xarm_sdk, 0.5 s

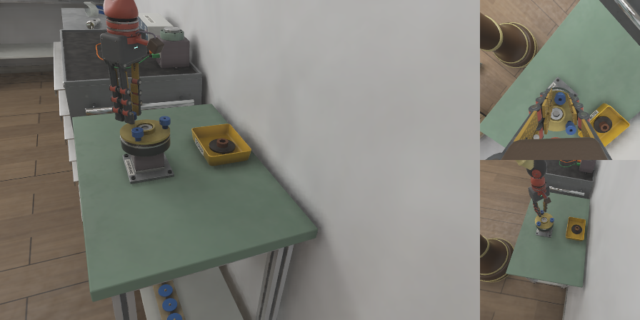R 597 280 139, 0 1 -100, 56 83 0, 33. Camera 662 -508 507, 22 81 -54, 97 -21 9
arm.set_servo_cartesian([597.4, 280.0, 139.3, 179.8, -0.3, 146.1])
arm.set_gripper_position(212)

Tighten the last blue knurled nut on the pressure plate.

arm.set_servo_cartesian([597.4, 280.2, 139.3, 179.9, -0.4, 146.0])
arm.set_gripper_position(0)
